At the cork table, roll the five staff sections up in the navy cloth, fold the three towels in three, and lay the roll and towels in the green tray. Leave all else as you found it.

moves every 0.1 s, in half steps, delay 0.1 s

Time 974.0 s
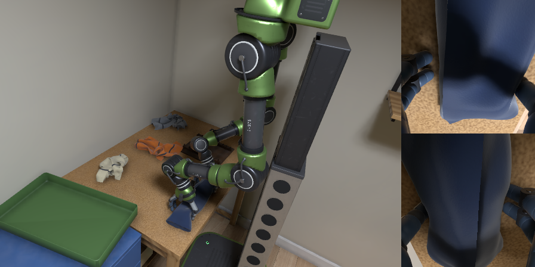C531 R533729499499600500414499551083t500449646i512549647m488549646e591637537 L506729455500600500586500449082t500550646i512451647m488451647e554635419

R493496504503500506500t500477499i500520500m500516501 L493496504504500507500t500524498i500484500m500484500
R492494506506500508500m500515500 L492494506506500508500t500519499i500485500m500485500
R492492506506500511500t500492499m500509499 L490492507506500511500t500508500i500490500m500490500
R490490507509500514500 L490490507507500513500
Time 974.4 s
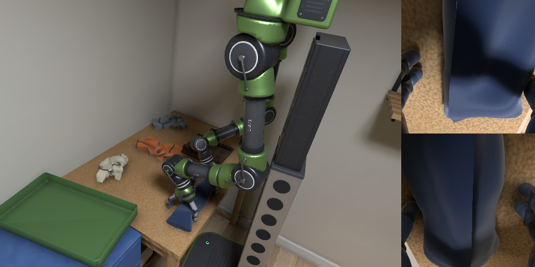C531 R531728500497600502414496551120t500429645i512568647m488566647e591637537 L505728456497600502586504449119t500571645i512435647m488435647e555635418

R490490507509500514500t500502501m500502500 L490490507509500514500
R487488507510500516500 L489490506510500516500t500499500
R487488507510500516500 L487488507510500516500
R487488507509500517500 L487488507510500516500t500499500
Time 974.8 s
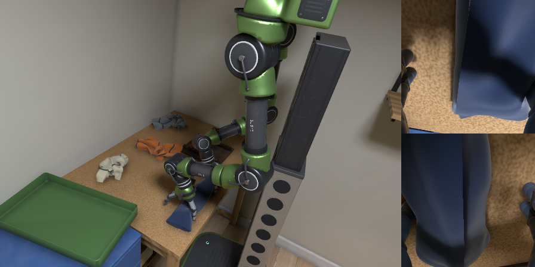C531 R529727501489599507415487551124t500429645i512570647m488570647e593637538 L503727457489599507585513449125t500572645i512430647m488430647e558634416

R487488507509500514500 L487488507509500514500
R486488509507500513500t500501500 L486490509507500513500
R486492509506500508500 L486490509504500510500t500498501
R487494510503500506500 L486492509504500507500
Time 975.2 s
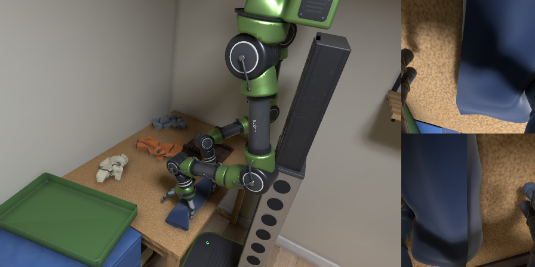C531 R527724503480597512416477550125t500428645i512570647m488570647e595636540 L500725458481597512584522450126t500572645i512430647m488430647e561633414

R487496510501500504500 L486494509
R489496509 L489498509t500497501
R492498506t500502501 L490498507
R493498504
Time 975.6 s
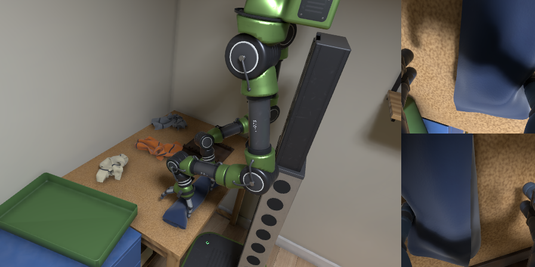C531 R524724504477597513417474550125t500428645i512570647m488570647e596636540 L498724460478597513583526451125t500572645i512430647m488430647e560633415

L496498504
R497500503
L499500501
hold
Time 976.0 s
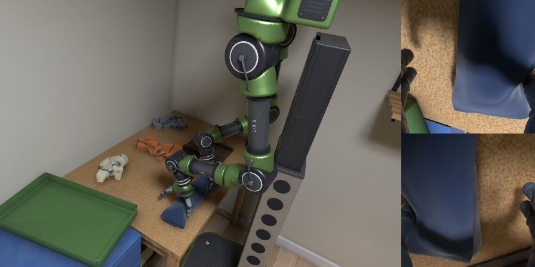C531 R523723505477597513417474550124t500429646i512570647m488570647e595636539 L497723461478597513583526451124t500571646i512430647m488430647e560634415

hold
hold
hold
hold
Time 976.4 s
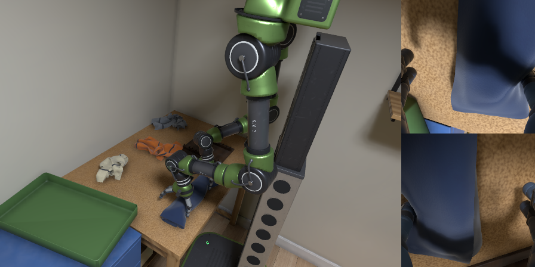C531 R523723505477597513417474550124t500429646i512570647m488570647e595636539 L497723461478597513583526451124t500571646i512430647m488430647e560634415

R500500500t500501500 L499500501
hold
hold
hold
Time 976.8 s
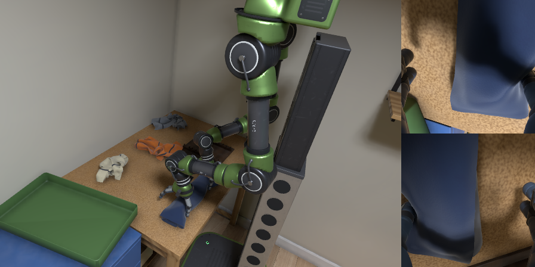C531 R523723505477596513417474550123t500429646i512570647m488570647e595636539 L497723461478597513583526451124t500571646i512430647m488430647e559634415

R499500501 L499500501
R496500501
R493500504 L494500503
R492500506 L493500504
R489500506 L489500506
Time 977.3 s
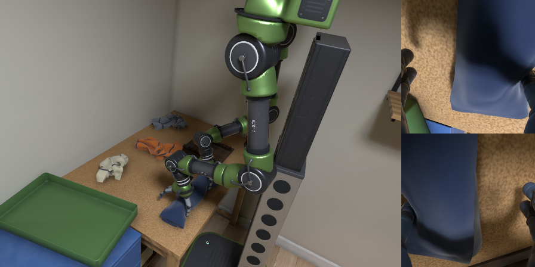C531 R523724505477597513417474550124t500429645i512570647m488570647e595636539 L496723461478597513583526451124t500571646i512430647m488430647e559634415

R487500507 L487500507
R486500509 L487500507
R484500510 L489500509
R486500509 L487500510
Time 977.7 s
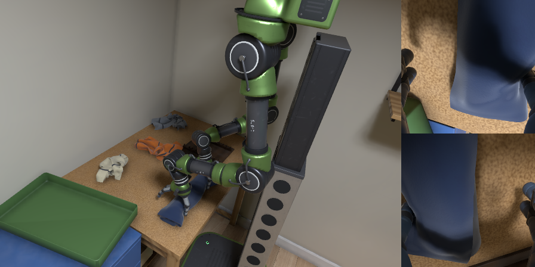C531 R521723506477597513417474550124t500429645i512570647m488570647e594636538 L494723462478597513583526451124t500571646i512430647m488430647e558634417

R486500509 L486500509
R487500510 L487500507
R489500509 L489500506
R492500506 L492500506
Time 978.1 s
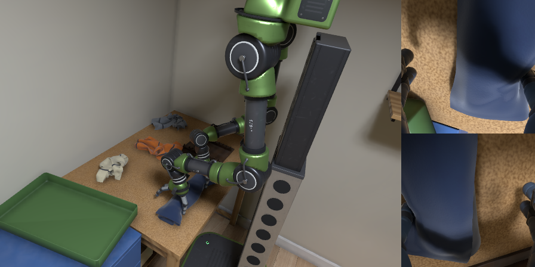C531 R518723508478597513417474550125t500428645i512570647m488570647e593637537 L492723463478597513583526451124t500571646i512430647m488430647e556635418

R493500504t500502501
Lt500497501
hold
Lt500497500
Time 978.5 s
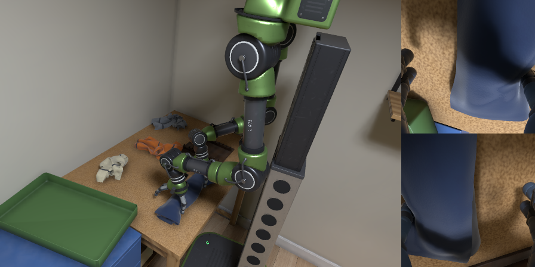C531 R517723509478597513417474550125t500428645i512570647m488570647e592637537 L491723464478597513583526451124t500571646i512430647m488430647e555635419

Lt500498500
Rt500503502
Rt500504502
R499498501 L499498501
R497496503t500504501 L496496504t500499501
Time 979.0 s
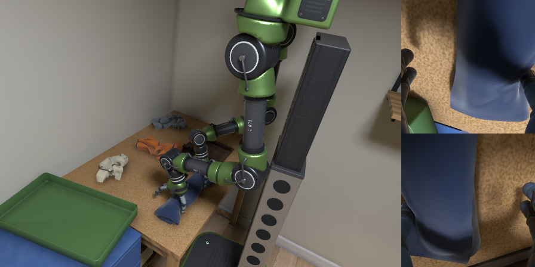C531 R517723509478597513417474550125t500428646i512570647m488570647e592637537 L491723464478597513583526451123t500570645i512430647m488430647e555635419

R493494504 L493492504
R492492506 L492490506t500499501
R490490507t500502500 L492490506
R490490507 L490490507
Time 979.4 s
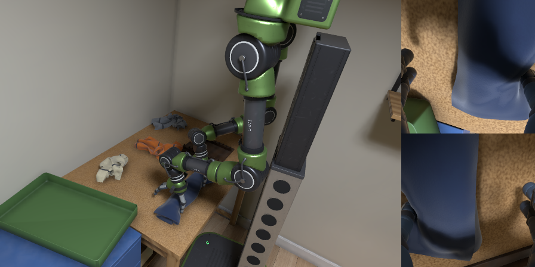C531 R516722509477597513417474550123t500430646i512570647m488570647e591637536 L490722464478597514583526451124t500571646i512430647m488430647e554635419

R490490507 L490490507t500499500
R489492506t500501500 L487490507
R487492507 L487492507
R487492507 L487492507
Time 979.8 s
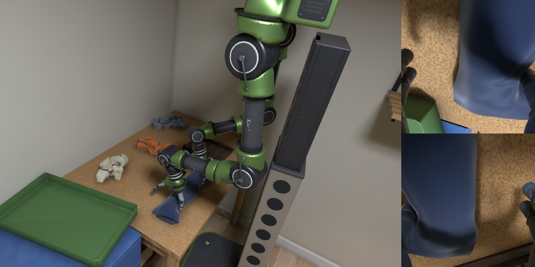C531 R514721510478597513417474550123t500430645i512570647m488570647e591637536 L488721466478597513583526451124t500571645i512430647m488430647e553636420

R486492509 L486492509
R486494509t500502501 L486492509
R484494510 L486494509t500499501
R484496510 L487496510
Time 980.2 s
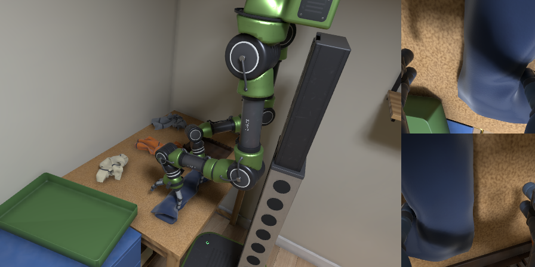C531 R512719512478597513417474550123t500429645i512570647m488570647e589637535 L486719467478597514583526451124t500571645i512430647m488430647e551636422

R486496509t500501501 L487496510
R486496509 L486496509
R487496510 L486496509t500500499
R486498509t500499500 L486496509
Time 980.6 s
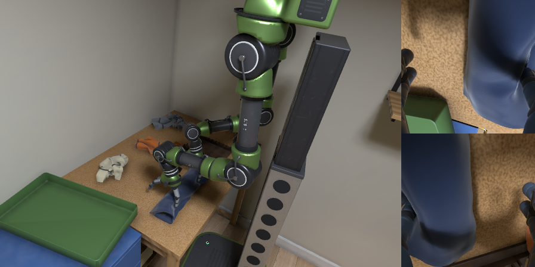C531 R508719513477597513417474549123t500430646i512570647m488570647e587637534 L483719469478597514583526451124t500571646i512430647m488430647e548637423

R489498509t500499499 L489498509
Lt500501500
hold
hold
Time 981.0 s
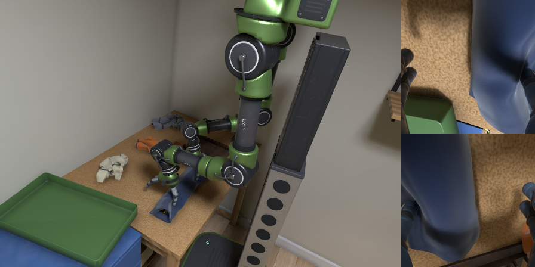C531 R507718515477597513417474550123t500430646i512570647m488570647e586637534 L481719470478597513583526451124t500571645i512430647m488430647e547637424

R501500499 L501498499
hold
hold
hold
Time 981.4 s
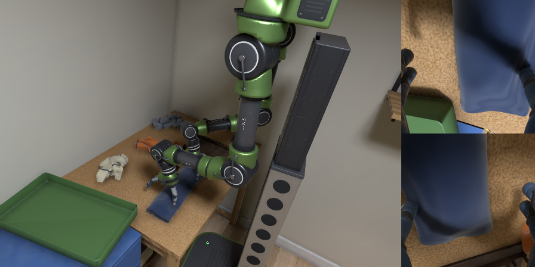C531 R506719515477596513417474550123t500429645i512570647m488570647e586637534 L481718470478597513583526451125t500572645i512430647m488430647e547637425

hold
hold
hold
hold
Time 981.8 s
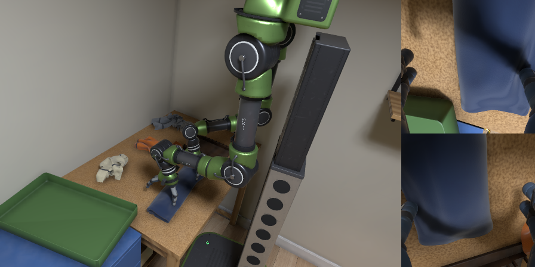C531 R506719515477596513417474550124t500429645i512570647m488570647e586637534 L481718470478597513583526451125t500572645i512430647m488430647e547637425

R504492499
R506482497
R510470496500498503500
R513464499497498508500
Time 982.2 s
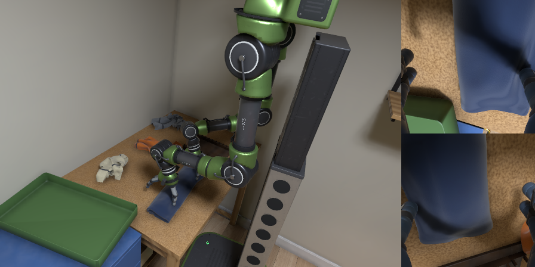C531 R507717514477596513417474550123t500429645i512570647m488570647e586637534 L481718470478597513583526451125t500572645i512430647m488430647e547637425

R517462508490496516500
R521466521483492520500
R526470537477490523500
R530476549475490526500
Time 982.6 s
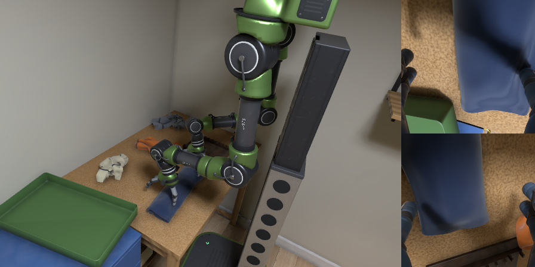C531 R509711516469595506418470549123t500429645i512570647m488570647e598636535 L481718470478597514583526451125t500572645i512430647m488430647e547637425

R533480561476490527500
R536484566476490527500
R536488569476490527500
R537492568476490527500
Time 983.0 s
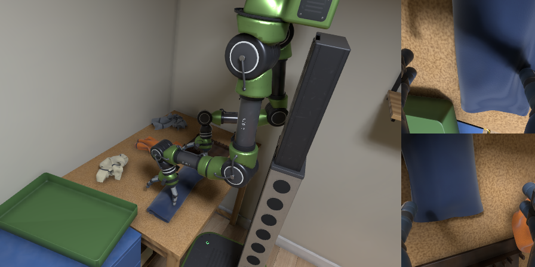C531 R514708525456590492420465549123t500429645i512570647m488570647e608634530 L481718470478597513583526451125t500572645i512430647m488430647e547637425

R536496563477488526500
R533500558477486526500
R531502554476486524500
R530504555476484524500
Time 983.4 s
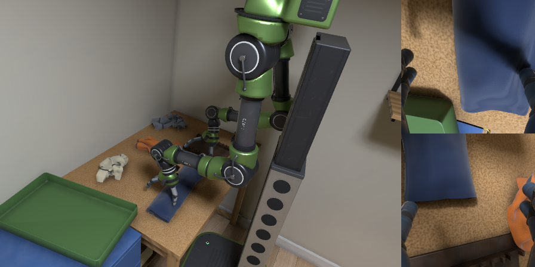C531 R519706536444579475422460549123t500429645i512570647m488570647e609632516 L481718470478597514583526451125t500572645i512430647m488430647e547637425

R531506554476484521500
R531508554476484521500
R530508552479484521500
R530510552480486523500
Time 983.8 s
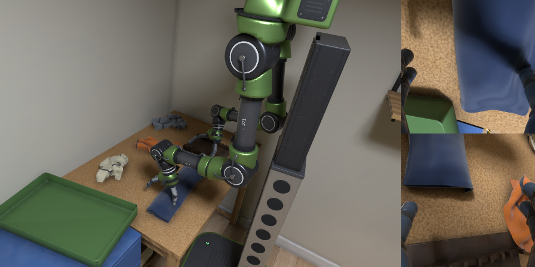C531 R525707545436564457424456548123t500429645i512570647m488570647e594635513 L481718470478597514583526451125t500572645i512430647m488430647e547637424

R530512547486488523500
R527512541492490520500
R521510530494492514500
R514506520497494508500
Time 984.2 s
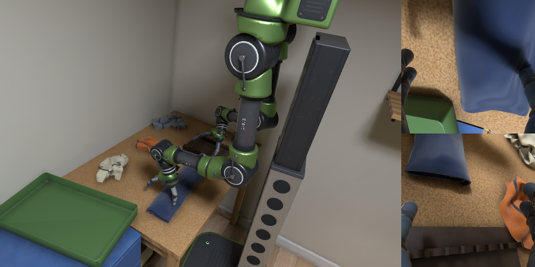C531 R530709553432551448427450546123t500429645i512570647m488570647e586636519 L481718470478597513583526451125t500572645i512430647m488430647e547637424

R509504511499496504500
hold
hold
hold
